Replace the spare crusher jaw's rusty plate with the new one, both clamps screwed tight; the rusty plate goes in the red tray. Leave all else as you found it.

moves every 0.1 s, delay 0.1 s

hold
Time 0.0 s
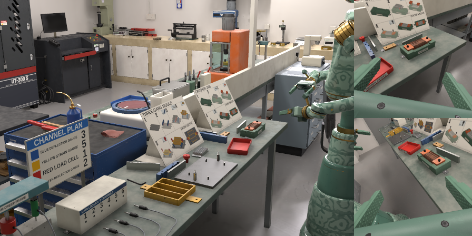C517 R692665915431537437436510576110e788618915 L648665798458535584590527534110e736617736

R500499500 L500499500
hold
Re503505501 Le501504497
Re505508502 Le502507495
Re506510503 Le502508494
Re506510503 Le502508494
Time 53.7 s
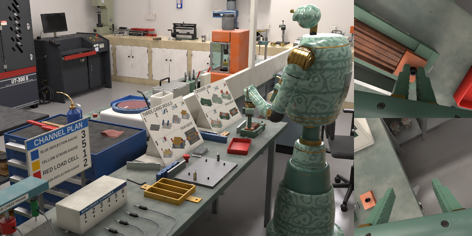C517 R663684948468590529567500574066e739605964 L607704863500600500498500400012e635663798

L499498502500448500500
L499498502500468500500e515501510
hold
L499498502501499501500
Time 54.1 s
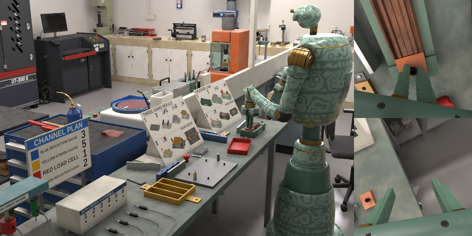C517 R663684948468590529567500574066e739606964 L607704863501600499555499417012e642664802

hold
hold
L500498502501523500510
L500498502501547500509
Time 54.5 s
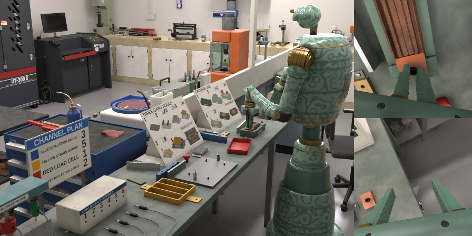C517 R663684948468590529567500574066e739606964 L607704863500600500552500415016e640664801

L499499500500556500500e469496485
L500500499500556500500
L500500499500556500500
L500500499500556500500
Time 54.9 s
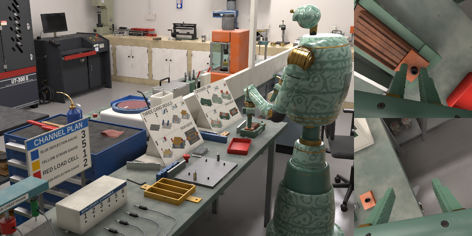C517 R663684948468590529567500574066e739606964 L607704864500600500473500404021e628662796

L500500500500555499500
L500500500500555499500
L500500499500556500500
L500500499500556500500
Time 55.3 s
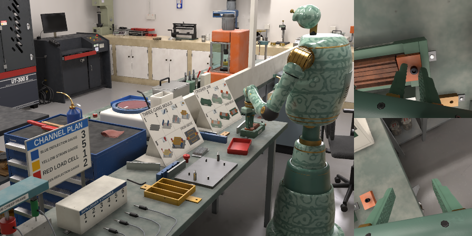C517 R663684948468590529567500574066e739606964 L607704864500600500406500466021e618658793

L500499500500555499500
L500499500500555499500
L500500500500555500500
L501500499500555500500e491494498
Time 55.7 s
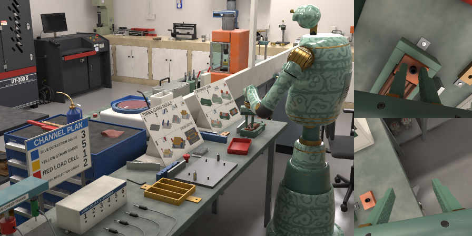C517 R663684948468590529567500574066e739606964 L607704864500600500411500546021e611654792

L501500499500556500500
L500499500500556500500
L500500500500556500500
L500500500500555499500e492494499
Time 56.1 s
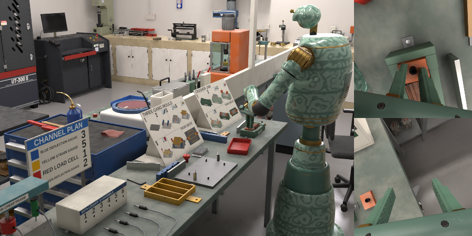C517 R663684948468590529567500574066e739606964 L607704864500600500465500594021e607651792

L500500499500555499500
L500499499501556500500
L500499500501556500500
L500499500500555500500e494495501
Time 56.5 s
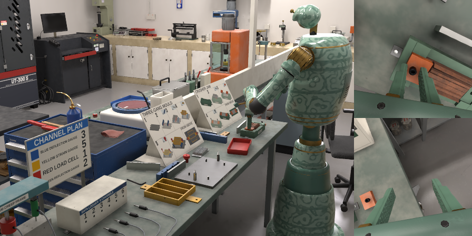C517 R663684948468590529567500574066e739606964 L607704864500600500547500589021e603648791

L500500500500555500500
L500500500500556500500
L500500499500556500500
L500500499500555499500e495496500
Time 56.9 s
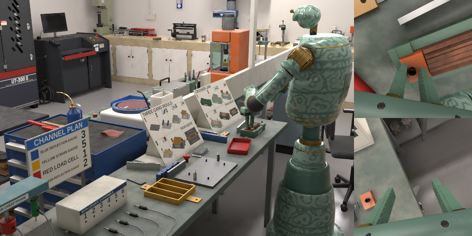C517 R663684948468590529567500574066e739606964 L607704864499600500599501514021e600645792

L501499500500555499500
L501499500500552500500
L500499500500533500500
hold
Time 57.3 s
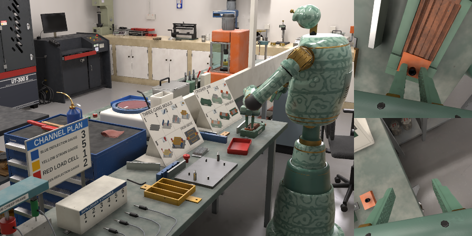C517 R663684948468590529567500574066e739606964 L607704864499600500587500450021e598644792

hold
hold
L500500500500477500479
L500500500500453500500e506506498
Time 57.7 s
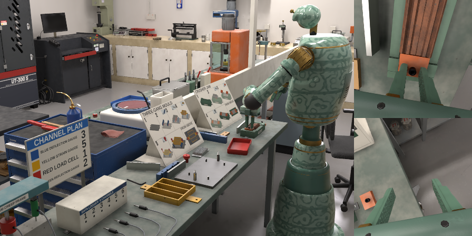C517 R663684948468590529567500574066e739606964 L607704864500600500587500450021e598644792

L501500500500445500500
L501500500500445500500
L501500500500444500500
L501500500500444501500e508507499
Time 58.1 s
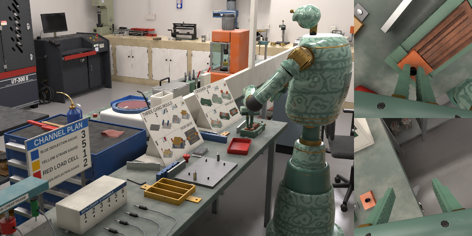C517 R663684948468590529567500574066e739606964 L607704864500600500592500540012e601646792

L501500500500444501500
L501499500500445500500
L501499500500445500500
L501499500500444500500e510508500
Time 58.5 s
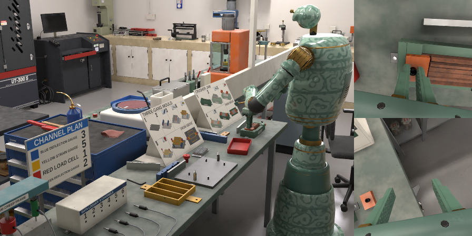C517 R663684948468591529567500574066e739606964 L607704864500600500542500591012e604649791

L501499500500444500500
L501499501500445500500
L501499501500445500500
L501499501501444500500
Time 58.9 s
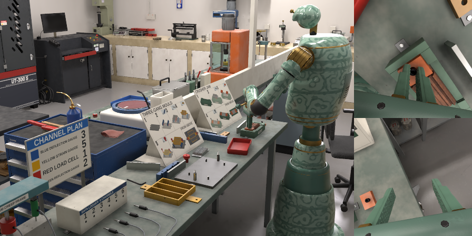C517 R663684948468590529567500574066e739606964 L607704863500600499461500592012e608652792

L501499501501444500500e513509501
L501499501500445500500
L501499501500445500500
L501499502501444500500
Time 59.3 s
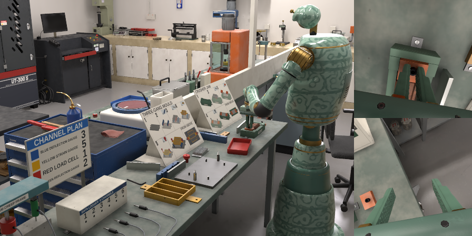C517 R663684948468591529567500574066e739606964 L607704863500600499405500532012e613655792

L501499502501444500500
L500499502501445500500e518509504
L500499502501445500500
L500499502501444500500
